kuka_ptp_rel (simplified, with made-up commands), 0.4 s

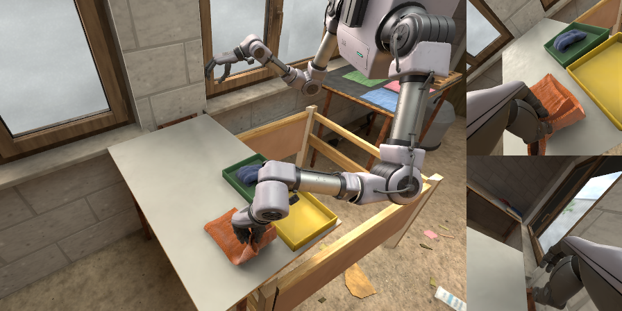R joints 3 12 126 12 -66 0, 529 -294 282, 42 1 -91, 90 13 42, 36, tips 15 21 124, 23 72 125, 5 72 125, -13 73 121, -33 73 110. L joints 5 33 97 52 -86 -51, 432 405 99, -13 19 -97, -54 81 22, 0, tips 14 -36 124, 21 -50 125, 5 -52 126, -11 -47 121, -28 -49 109. Torso joints 499. Base. Camera 523 845 759, -5 -78 -63, -100 7 0

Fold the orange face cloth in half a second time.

R: PTP_REL {A1 -0.04, A2 -0.06, A3 0.02, A4 -0.03, A5 0.00, A6 -0.03}
R: GRIP(35.8)
L: PTP_REL {A1 11.53, A2 -18.94, A3 -11.12, A4 -31.10, A5 -11.65, A6 -4.67}
